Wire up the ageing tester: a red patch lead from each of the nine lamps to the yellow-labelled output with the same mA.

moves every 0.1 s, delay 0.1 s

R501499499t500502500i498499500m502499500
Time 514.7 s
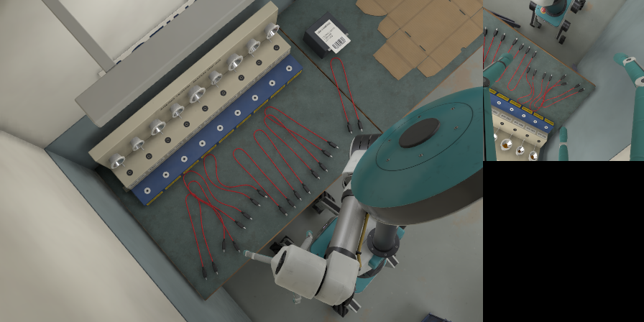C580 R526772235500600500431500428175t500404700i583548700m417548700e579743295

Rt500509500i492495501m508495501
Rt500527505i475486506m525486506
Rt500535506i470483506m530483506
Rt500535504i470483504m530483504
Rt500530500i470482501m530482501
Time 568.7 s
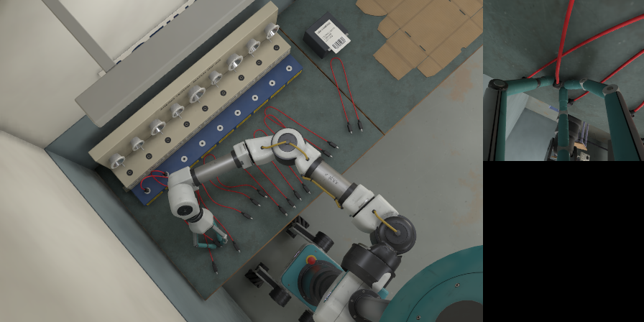C580 R480878247533585459577501564013t500476698i506505699m494503700e536812316

R500496497510493506500i501498502
R500495496512491508500i501497501
R499495496512490509500i502496500
R499495496512489509500i501497499
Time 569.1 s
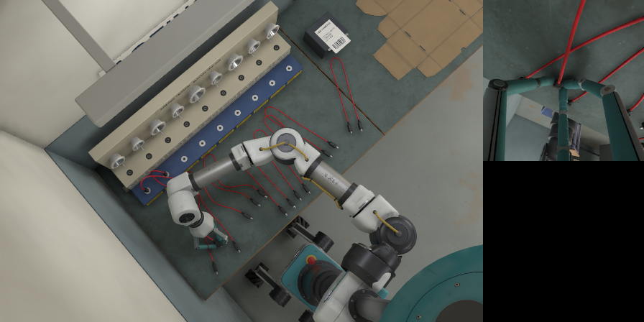C580 R480878247530591470572499570012t500476698i506502701m494503700e534805315

R500495496512489510500i500501499
R500495496512489510500i499502499
R500495496512489511500i499502499
R501496496512489511500
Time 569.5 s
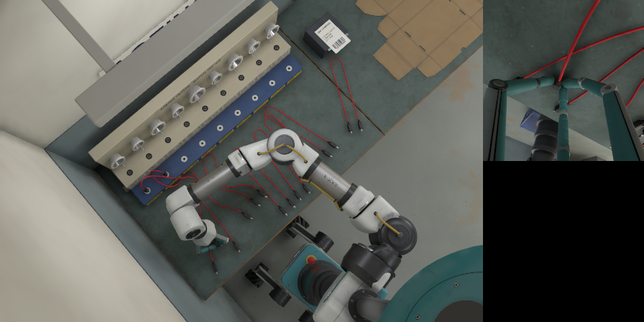C580 R479877247523596486563496578012t500476698i506502700m494503700e532798313

R501496496511489511500
R501497496510490510500
R501497497508491509500
R500497498506493507500t500499500
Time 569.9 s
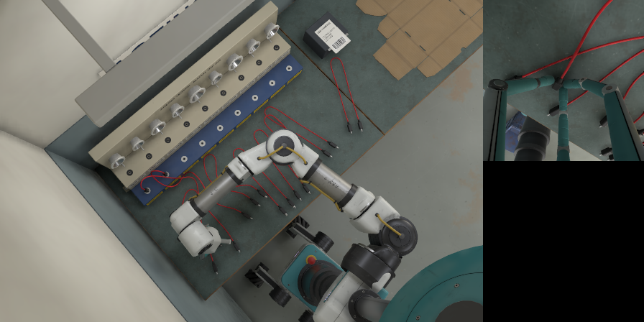C580 R479876247512599501554493584012t500476698i506503699m494503700e530792311

hold
R500499498502498502500
Rt500499501
Rt500499501
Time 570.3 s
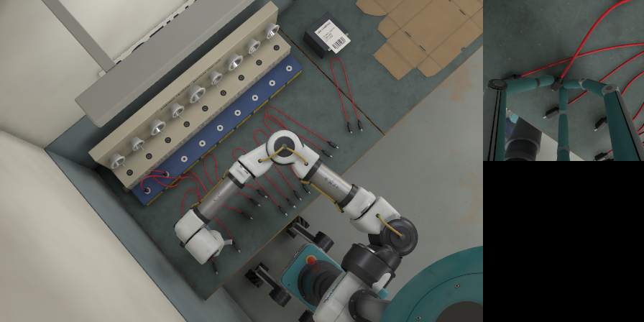C580 R478876248507600505550492586013t500475698i506503699m494503700e530791311

R501499499t500499501
hold
hold
R500499499
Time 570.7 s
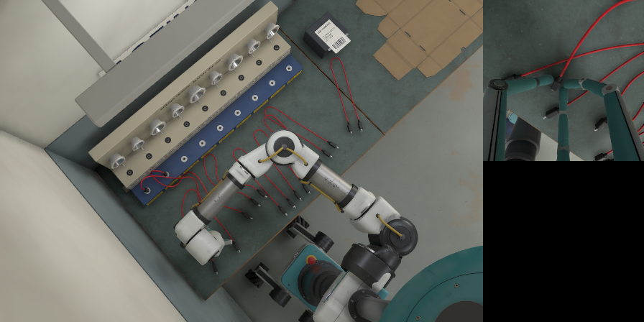C580 R478876248507600506550492586014t500474699i506503699m494503700e530791311

Ri500501500m501500500
Rt500505500i496499500m504498500
hold
Rt500505500
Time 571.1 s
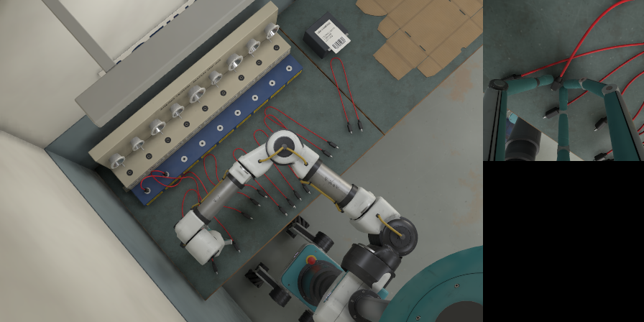C580 R478876248507600506550492586011t500477700i506503700m495502700e530791311

Rt500501500
Rt500515495i481490491m520489490
Rt500528489i465480479m536480478
R501492500501500502500t500537483i455475468m546474467
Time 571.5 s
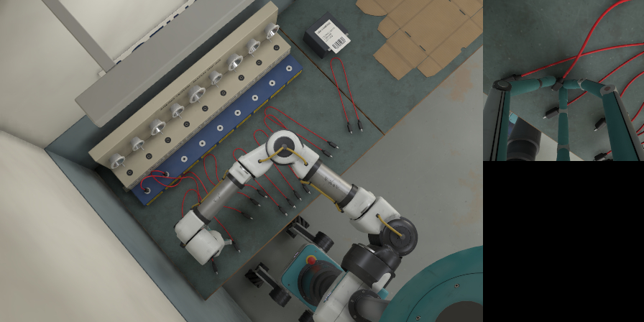C580 R478876248507600506550492586006t500481699i504502700m496502700e530791311

R501482501503499506500t500535485
R499475515505496510500
R494474536506492514500i456474469
R490476558506489517500
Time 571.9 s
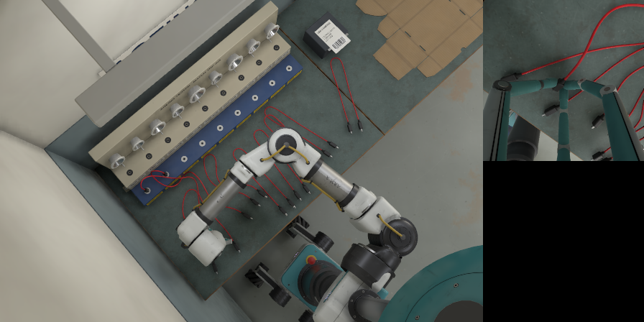C580 R478871250499600509548492587004t500483697i503502699m497502699e534785314

R487477573506487519500
R486477580506485521500
R486477584506484522500
R487479585505483524500
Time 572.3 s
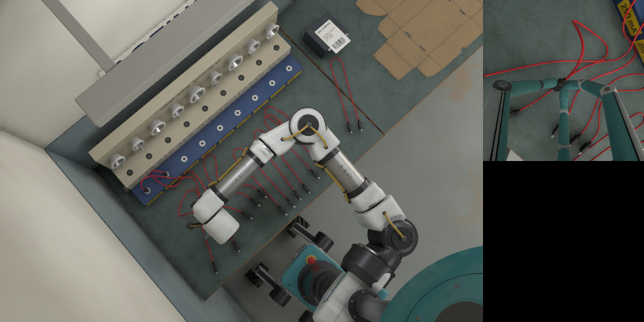C580 R472863274476596514536495593004t500483697i503502699m497502699e554781330

R488481587504483526500e591512546
R489484587503482527500
R489485587502481529500
R481493574502484530500
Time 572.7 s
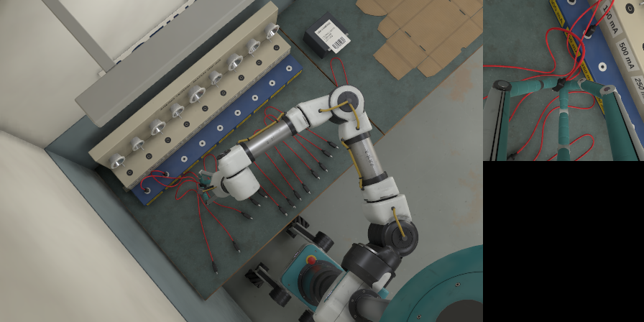C580 R466857303447584510518499598004t500483697i503502699m497502699e584786343

R470504555502489532500
R463512531502494529500
R464514513501497525500
R473510502501499517500
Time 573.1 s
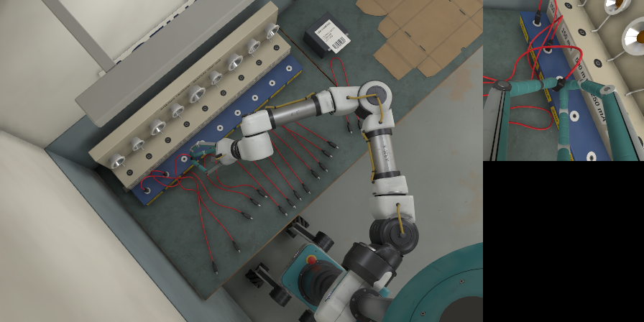C580 R456857321422562504505501600004t500483697i503502699m497502699e596799345

hold
hold
R499500498
R500500498500500501500
